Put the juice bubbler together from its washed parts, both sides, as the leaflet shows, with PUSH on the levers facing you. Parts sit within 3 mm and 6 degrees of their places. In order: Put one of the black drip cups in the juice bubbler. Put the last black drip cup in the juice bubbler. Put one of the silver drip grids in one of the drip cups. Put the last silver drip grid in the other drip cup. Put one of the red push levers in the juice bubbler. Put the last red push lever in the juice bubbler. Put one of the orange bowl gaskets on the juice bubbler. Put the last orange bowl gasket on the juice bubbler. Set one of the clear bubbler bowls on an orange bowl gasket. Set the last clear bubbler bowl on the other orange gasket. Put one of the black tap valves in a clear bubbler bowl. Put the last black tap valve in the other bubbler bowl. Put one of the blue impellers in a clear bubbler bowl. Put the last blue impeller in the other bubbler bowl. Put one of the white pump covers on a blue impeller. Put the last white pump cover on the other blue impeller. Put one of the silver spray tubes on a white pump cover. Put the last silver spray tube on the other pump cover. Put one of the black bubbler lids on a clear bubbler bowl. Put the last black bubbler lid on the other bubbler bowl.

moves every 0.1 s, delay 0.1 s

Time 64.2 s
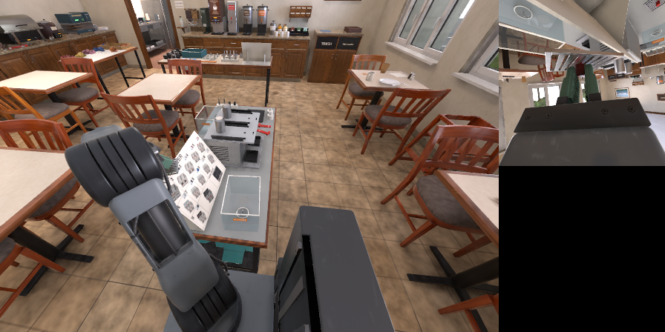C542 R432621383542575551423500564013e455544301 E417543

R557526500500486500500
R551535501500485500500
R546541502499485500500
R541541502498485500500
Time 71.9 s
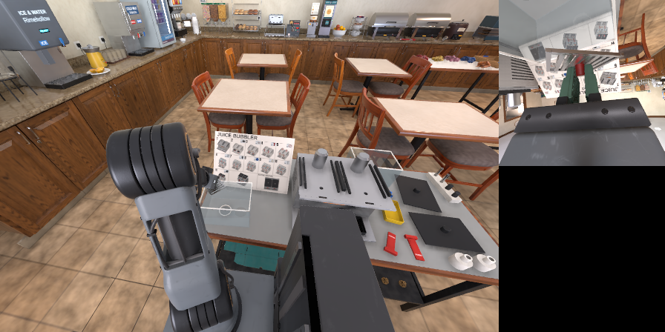C542 R462644384523577559406501535013e467542301 E417543

B437501500
B442501501
B447501501
B454501501
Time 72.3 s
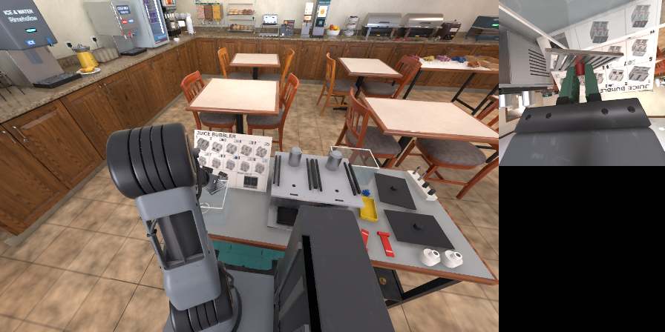C542 R462644384523577559406501535013e467542301 E417543

B460501501
B468501502
B477501502
B485500502
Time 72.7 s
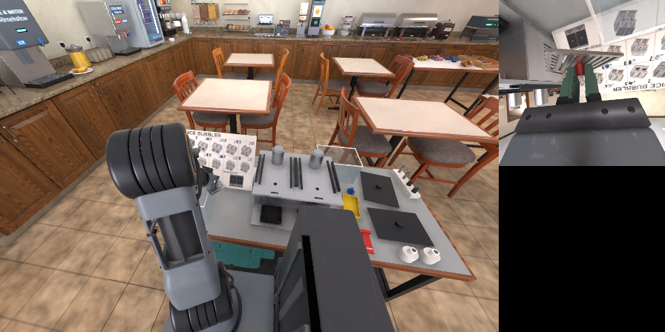C542 R462644384523577559406501535013e467542301 E417543

hold
hold
hold
hold
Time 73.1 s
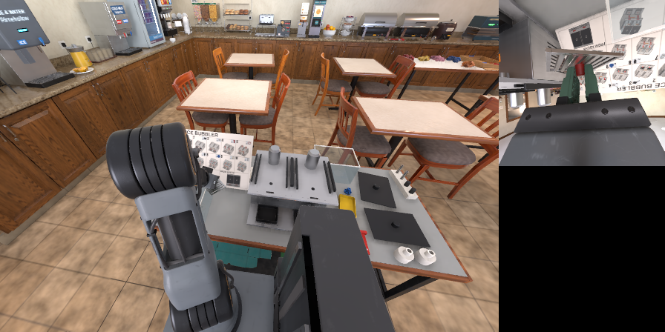C542 R462644384523577559407501535013e467542301 E417543

hold
hold
hold
hold
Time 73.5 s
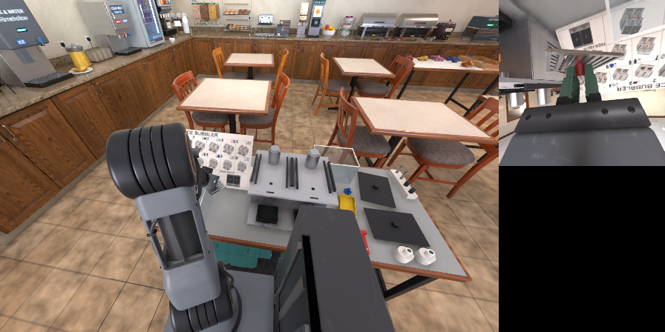C542 R462644384523577559406501535013e467542301 E417543

hold
R504499491495499502500
R507498483491499503500
R509497479489498504500
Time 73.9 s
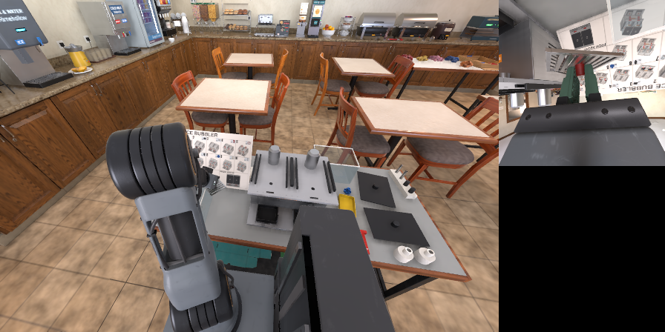C542 R463644380521581554406501535013e469540298 E417543

R510498479488497504500
R513500479489496504500
R514501479490494503500
R516503480490492502500
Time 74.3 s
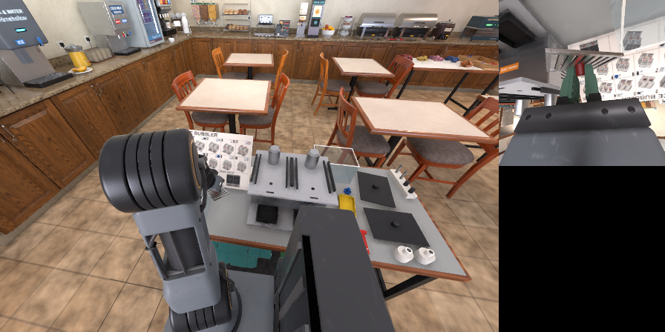C542 R468644372514589543405500530013e472538292 E417543

R519504480491491502500
R521506481492490502500
R522507482493488501500
R524509483494486500500
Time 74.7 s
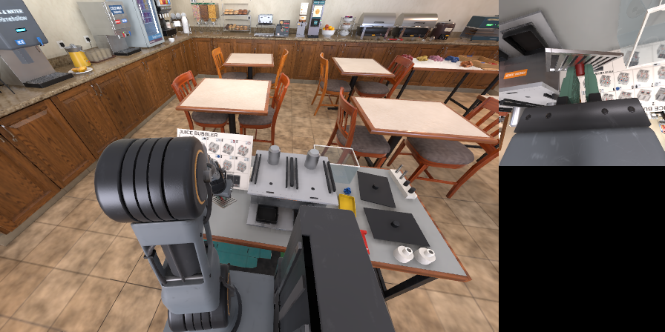C542 R476646364505595532401500516013e475538288 E417543

R526509485496485500500
R527509489498485500500
R526509493499485500500
R525509498501486500500
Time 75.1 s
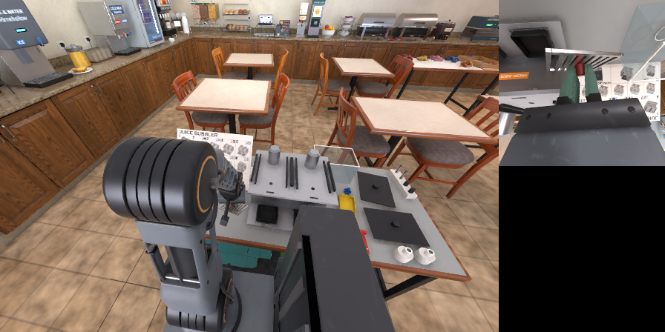C542 R487650358498596528400499495013e478538290 E417543

R524509501503487500500
R521511502504488500500
R518513503505489500500
R513516501506491501500
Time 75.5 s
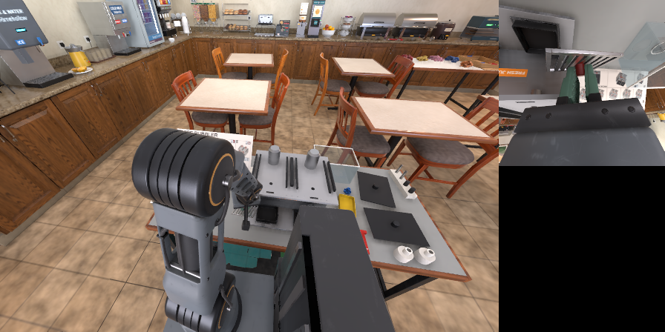C542 R497654359491595531403499476013e483540296 E417543

R509519499505493501500
R505521498505496501500
R503522498505497501500
R503524499506498502500
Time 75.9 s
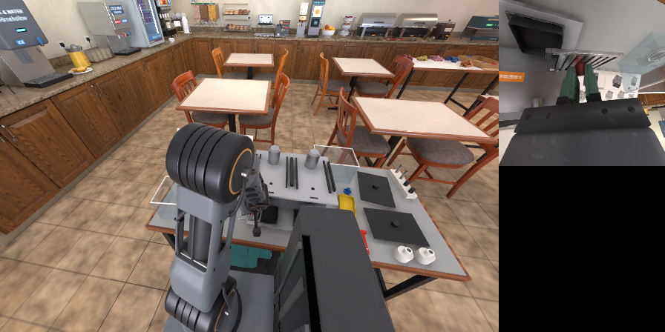C542 R500664358486591539405499467013e489543304 E417543

R505527501507498502500
R514528509508499502500
R524527518510499503500
R532522526511499503500
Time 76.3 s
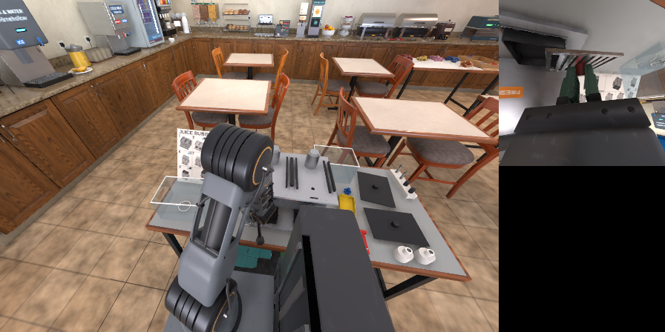C542 R506676362481585549406499465013e501553315 E417543

R536514530511499503500
R532507527509499503500
R525503521506499502500
R514501512503500501500
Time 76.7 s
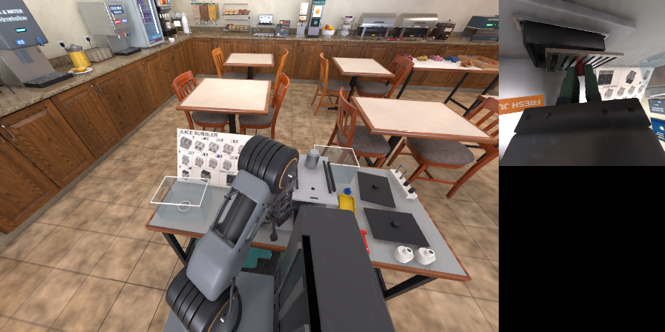C542 R518681372477578559407499464013e512563320 E417543

hold
hold
hold
R499501500
R498504500499500499500
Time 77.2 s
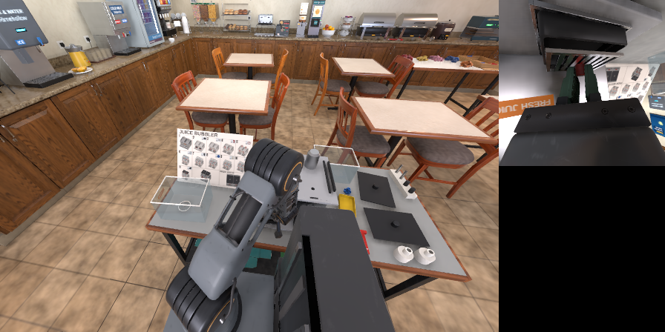C542 R520681374477576560407499464013e513563321 E417543

R498510500
R499513500
R500509500
R500503500
